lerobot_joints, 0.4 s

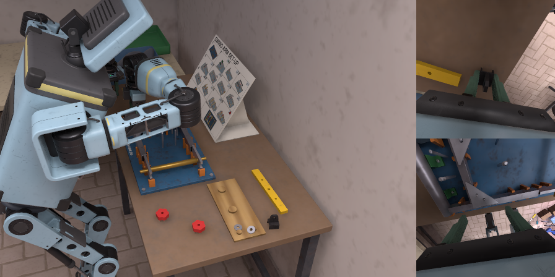R joints 121 -2 -86 110 -80 90 111, 288 87 140, -10 0 -100, 2 -100 0, 85. L joints 101 111 -96 134 79 -71 -55, 251 478 17, 0 0 -100, -98 -18 0, 27. Torso joints 398. Base. Camera 96 -1270 1036, 27 76 -60, 95 -32 2
{"right_j1.pos": 121.3, "right_j2.pos": -2.2, "right_j3.pos": -86.3, "right_j4.pos": 109.7, "right_j5.pos": -80.1, "right_j6.pos": 89.8, "right_j7.pos": 110.9, "right_grip.pos": 77, "left_j1.pos": 100.7, "left_j2.pos": 110.6, "left_j3.pos": -95.9, "left_j4.pos": 134.1, "left_j5.pos": 79.2, "left_j6.pos": -70.6, "left_j7.pos": -54.7, "left_grip.pos": 25, "t1.pos": 398.5, "forward.pos": 0.0, "left.pos": 0.0, "turn_left.pos": 0.0}

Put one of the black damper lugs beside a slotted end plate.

{"right_j1.pos": 122.0, "right_j2.pos": 4.5, "right_j3.pos": -86.2, "right_j4.pos": 113.6, "right_j5.pos": -79.9, "right_j6.pos": 90.4, "right_j7.pos": 113.2, "right_grip.pos": 38, "left_j1.pos": 104.1, "left_j2.pos": 112.7, "left_j3.pos": -90.4, "left_j4.pos": 135.9, "left_j5.pos": 84.6, "left_j6.pos": -77.4, "left_j7.pos": -56.0, "left_grip.pos": 0, "t1.pos": 396.0, "forward.pos": 0.0, "left.pos": -0.1, "turn_left.pos": 0.0}
